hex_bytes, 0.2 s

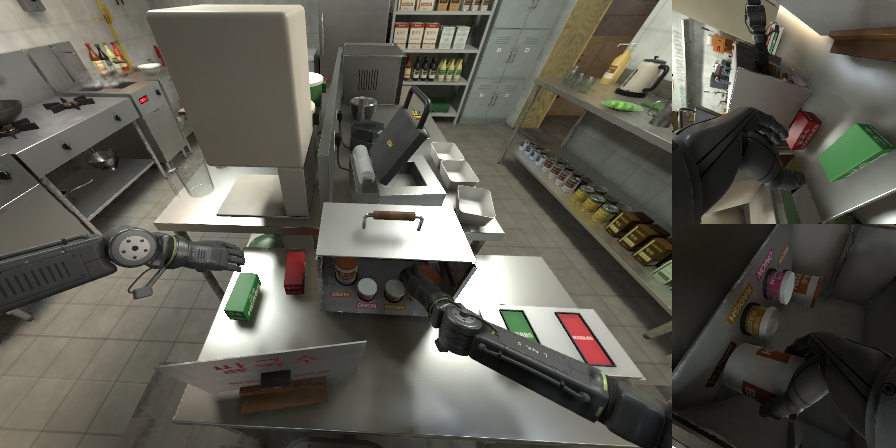R 238 582 366, 47 53 71, -84 0 55, 61, tips 13 1 105, 18 74 105, 3 75 105, -10 75 102, -23 74 92. L -267 482 345, -4 89 45, -100 -3 -5, 50, tips 12 -8 105, 18 -70 106, 3 -70 106, -11 -70 102, -23 -72 92. Base. Camera 671, 0 70 72, 100 0 0

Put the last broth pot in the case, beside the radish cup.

79E8868B08008008006D4800800800800800800800800800800800800800800800800800800800800800621800800800800800800800800800800800800800800800800800800
